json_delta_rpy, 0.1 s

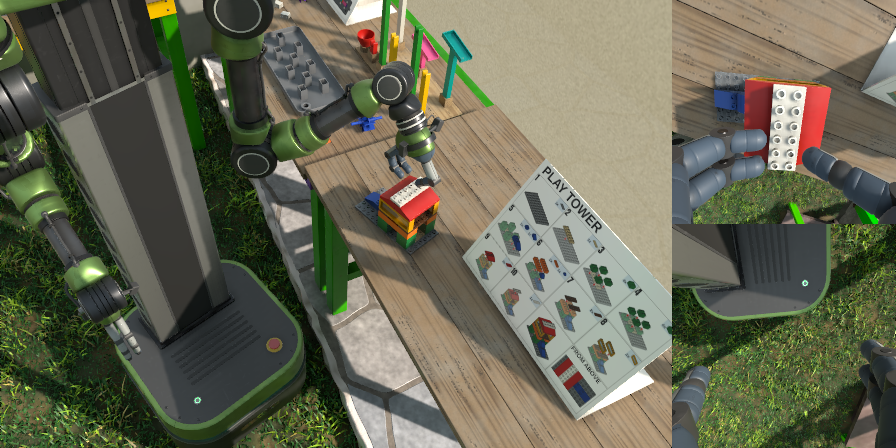R 72 -222 660, 0 0 -100, 100 0 0, 126, tips 0 -75 146, 12 74 147, -12 74 147. L 337 433 931, 2 1 -100, 100 2 2, 27, tips 0 23 129, 12 -22 131, -12 -22 131. Base. Camera 934 -284 1942, -47 40 -79, 64 77 0

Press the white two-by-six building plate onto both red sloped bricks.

{}
